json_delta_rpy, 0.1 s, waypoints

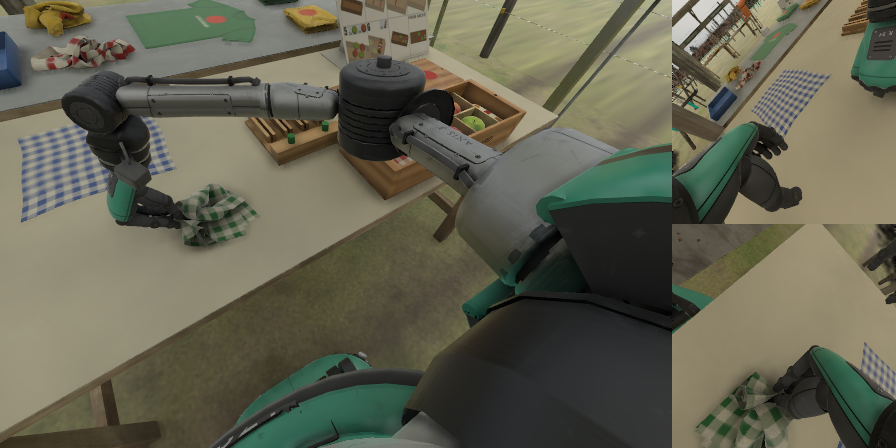R 502 48 44, 4 -41 -91, -6 91 -41, 0, tips 13 37 125, 21 49 125, 3 49 125, -12 47 122, -27 48 109. L 527 304 129, -1 0 -100, -95 31 1, 56, tips 15 -11 125, 21 -83 126, 4 -82 126, -12 -83 122, -28 -85 109. Base. Head -31 49. Camera 123 -41 455, 46 -34 -82, -52 -85 7

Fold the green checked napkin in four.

{"right": {"position": {"x": -1.6, "y": 10.6, "z": -7.5}, "rotation": {"roll": 0.8, "pitch": 0.1, "yaw": 0.1}, "thumb": {"thumb_x": 3.6, "thumb_y": 21.6, "thumb_z": -7.9}, "index": {"index_x": -1.4, "index_y": -9.2, "index_z": -4.1}, "middle": {"middle_x": 1.6, "middle_y": -3.9, "middle_z": -2.3}, "ring": {"ring_x": 0.0, "ring_y": -0.1, "ring_z": 0.0}, "little": {"little_x": 0.1, "little_y": 0.0, "little_z": 0.0}}, "left": {"position": {"x": -0.1, "y": 0.1, "z": 0.3}, "rotation": {"roll": -0.2, "pitch": 0.1, "yaw": 0.2}, "grip": 0.59, "thumb": {"thumb_x": 0.1, "thumb_y": -0.3, "thumb_z": 0.0}, "index": {"index_x": -0.1, "index_y": 0.2, "index_z": 0.0}, "middle": {"middle_x": 0.0, "middle_y": 0.3, "middle_z": 0.0}, "ring": {"ring_x": -0.5, "ring_y": -0.7, "ring_z": 0.0}, "little": {"little_x": 0.7, "little_y": 0.2, "little_z": 0.0}}, "base": {"forward": 0.0, "left": 0.4, "turn_left": 0.0}, "head": {"pan": 0.2, "tilt": 0.0}}
